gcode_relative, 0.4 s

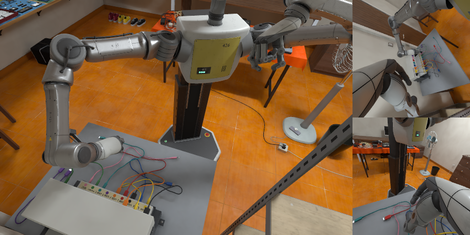R 401 -514 211, -41 -15 -90, -29 96 -3, 11, tips 16 31 122, 18 69 124, 7 47 80, -11 43 71. L 441 30 569, 51 1 -86, 12 99 8, 17, tips 16 -28 123, 17 -74 124, 7 -47 80, -11 -44 71. Base. Camera 879 -369 923, -63 17 -76, 21 98 4

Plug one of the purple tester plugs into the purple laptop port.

T1 G91 G1 X-21.7 Y-19.7 Z-6.0 A-0.3 B0.1 C-24.8 S4.2
T1 M100 (thumb) 0.6 3.9 -1.0
T1 M100 (index) 0.5 -2.5 -0.9
T1 M100 (middle) 0.0 0.0 -1.1
T2 G91 G1 X0.0 Y0.0 Z0.0 A0.0 B0.0 C0.0 S16.8
